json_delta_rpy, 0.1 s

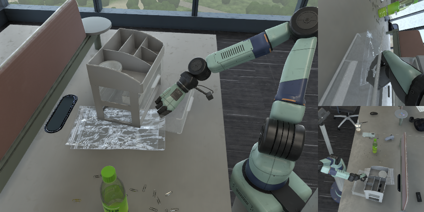R 396 240 25, 43 36 -83, -59 80 4, 0, tips 18 36 106, 19 54 108, 6 44 68, -10 41 61, -21 40 55. Camera -328 595 776, 68 -32 -66, -43 -90 0

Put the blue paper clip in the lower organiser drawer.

{"arm": {"position": {"x": -0.5, "y": 0.4, "z": -1.2}}}
